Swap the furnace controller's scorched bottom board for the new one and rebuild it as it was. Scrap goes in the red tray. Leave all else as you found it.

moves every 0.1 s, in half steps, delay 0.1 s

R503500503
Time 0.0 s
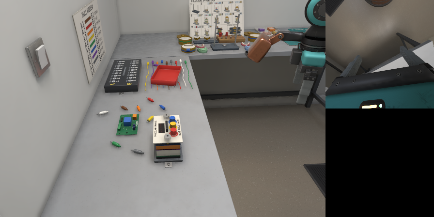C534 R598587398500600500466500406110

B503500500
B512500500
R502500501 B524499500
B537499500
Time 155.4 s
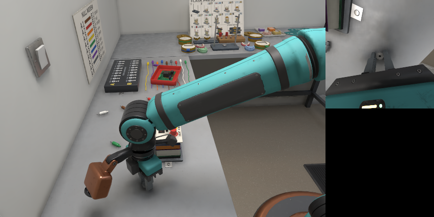C534 R485641360500600500561500421021

R511404518500470500500
R519386530500460500500
R527376542500454500500
R534376553500452500500
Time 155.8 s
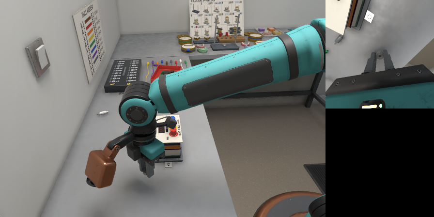C534 R487627363500600500573501431021

R539380562500452500500
R544386572500452500500
R550396580501452498500
R553420585501454498500
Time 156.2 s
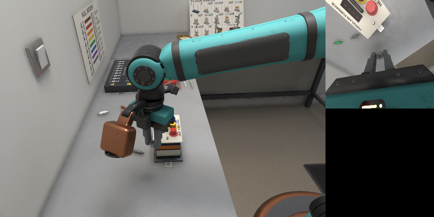C534 R493607374499600500590501455021

R552456584501456498500
R545502573501460498500
R534552553501462498500
R521578531501468498500
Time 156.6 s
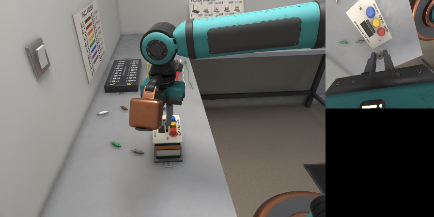C534 R500604386500600500597500477021

R511582515
R506562505500490500500
R504536501
hold
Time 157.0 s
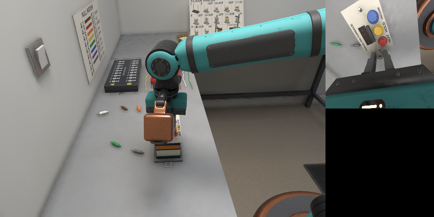C534 R501615388500600500599500486021

hold
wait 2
R502500501
R502502501
R500506503
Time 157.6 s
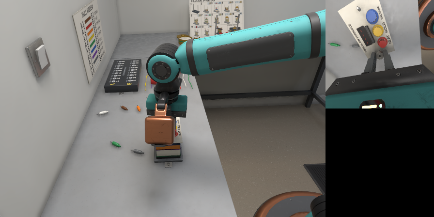C534 R502616388500600500599500486021

R500508500
R500512500
R501512498
R503510500
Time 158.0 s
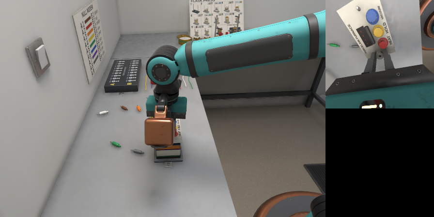C534 R501618388500600500599500486021

hold
hold
R503498500
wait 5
R503498500500522500500
R503498500500548500500
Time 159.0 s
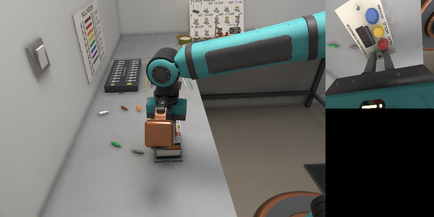C534 R501619388500600500599500486021

R503498500500578500500
R503498500500592500510
R502498501500574500500
R498498499500546500500
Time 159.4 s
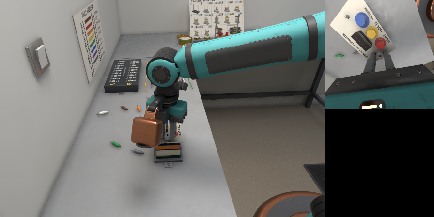C534 R501619388500600500586500450031

R487498491
R477496483
R484498478502500501492
R501498480
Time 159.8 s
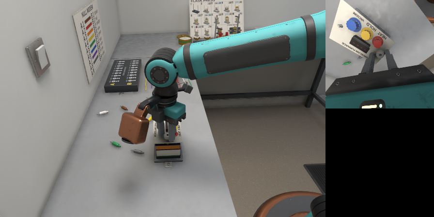C534 R500619387500600500579500438031

R527496502
R542498528
R533496539
R515496529
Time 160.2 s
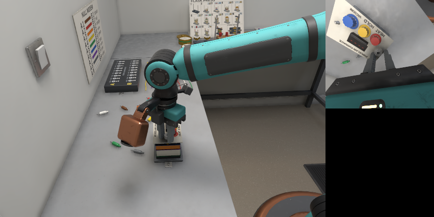C534 R501619386500600501579501439024

R484498500498500499500
R465498473
R472500462
R491500471
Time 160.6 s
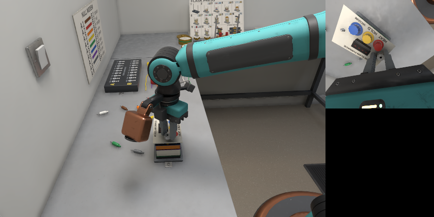C534 R501619387500600500579500439024

R518498500
R539498526
R532496536
R515496529
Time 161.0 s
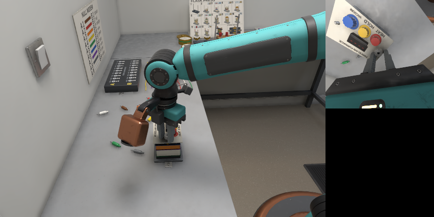C534 R502619387500600500579501439024

R484496500
R464498474
R472500462
R491500471
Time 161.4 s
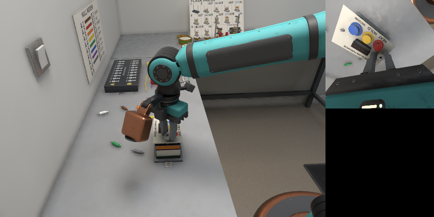C534 R501619387500600500579500439024

R518500500
R539498526
R532496536
R515496529
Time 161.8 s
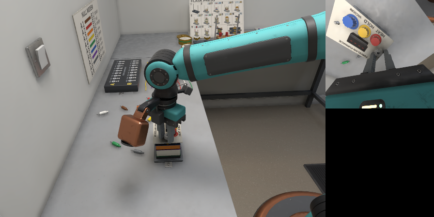C534 R501619386500600500579500439024

R484496500
R467498474
R472500462
R491500471
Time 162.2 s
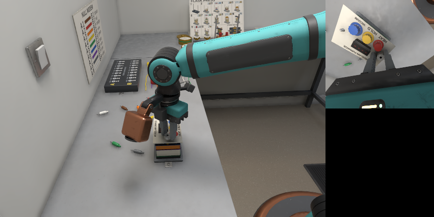C534 R501619387500600500579500439024

R518498500
R539498526
R532496536
R515498529
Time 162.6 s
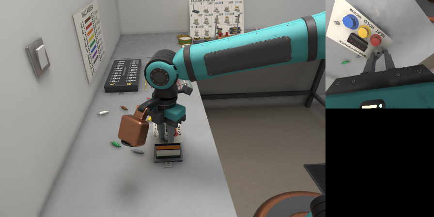C534 R501619386500600500579500439024

R484498500
R464498474
R472500462
R491500471
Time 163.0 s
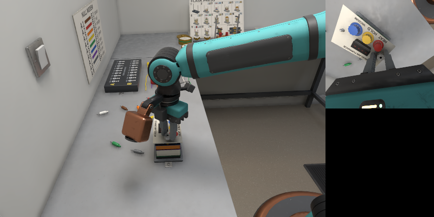C534 R501619388500600500579500439024

R518498500
R539498526
R532496536
R516496530
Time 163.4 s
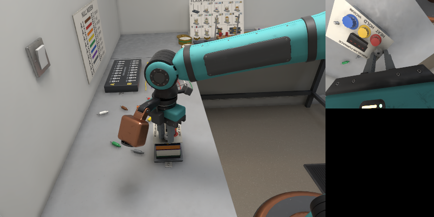C534 R501620386500600500579500439025

R499496507
R491496489
R490498484
hold
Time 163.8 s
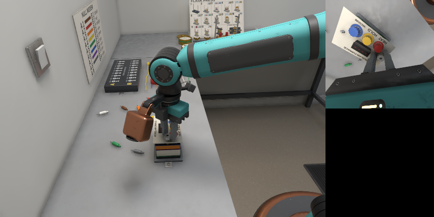C534 R502619389500600500579500439023

hold
hold
hold
R487498491
R476498485
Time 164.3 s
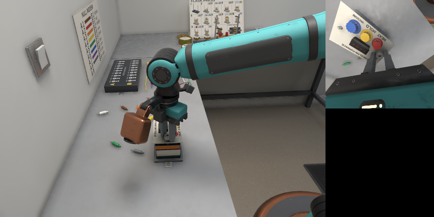C534 R502619388500600500579500439023

R481500479
R499500483
R523498504
R540498527
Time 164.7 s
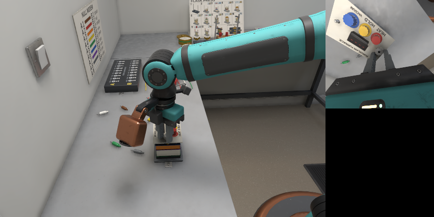C534 R499620385501600500579500439023

R532496536
R513496527
R484496500
R464498474
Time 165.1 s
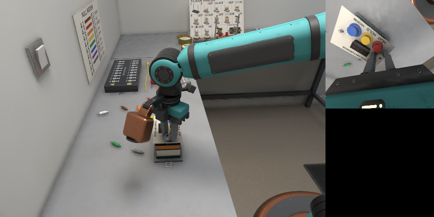C534 R503620389499600500579501439023

R472500462
R491500471
R518498500
R539498526
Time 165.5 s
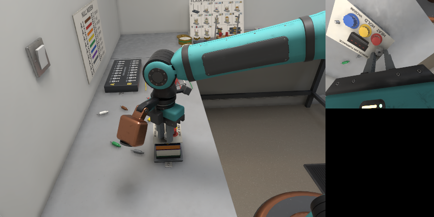C534 R499620385501600500579499439023

R532496536
R515498529
R484496500
R464498474
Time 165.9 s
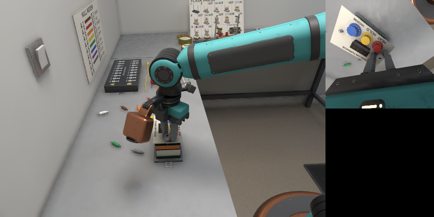C534 R503620389499600500579501439023

R472498462
R491498471
R518498500
R539498526
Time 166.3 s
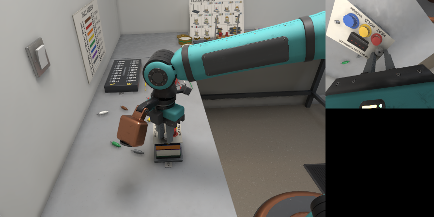C534 R499620385501600500579500439023

R532498536
R515498529
R484498500
R465498473
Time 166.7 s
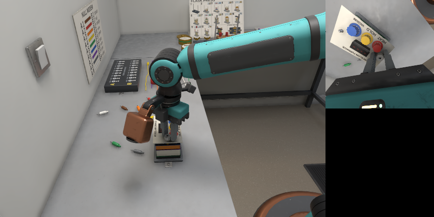C534 R503620389499600500579501439023

R472498462
R491498471
R518498500
R539498526
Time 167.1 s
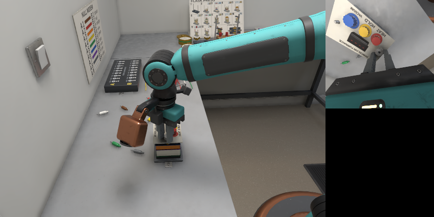C534 R499620385501600500579500439023

R532496536
R515498529
R486498501
R466498476
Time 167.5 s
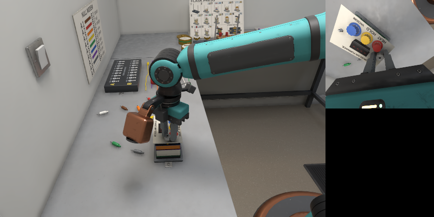C534 R503620389499600500579501439023

R470498464
R489498470
R518500497
R540498524
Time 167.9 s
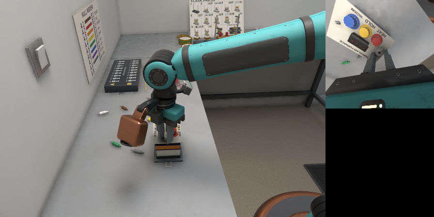C534 R499620385501600500579500439023

R532498536
R515498532
R486498501
R466498476
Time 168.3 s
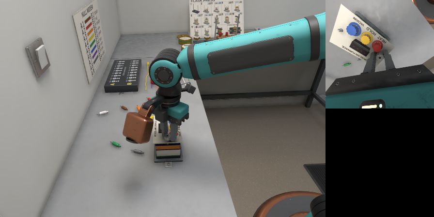C534 R503620389499600500579501439023

R472498462
R488498468
R509498489
R525498508
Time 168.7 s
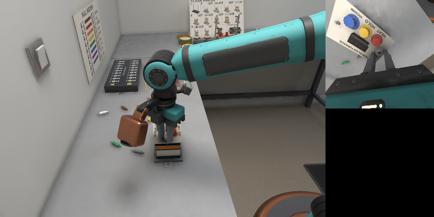C534 R500620385501600500579500439023

R521498518
R517498520
R506498511
hold
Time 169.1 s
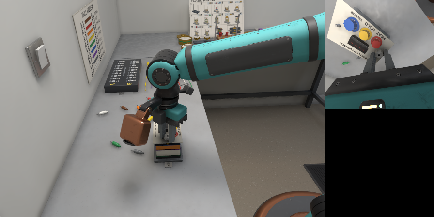C534 R501620387499600500579501439023

hold
R502498501
hold
hold
R488498492
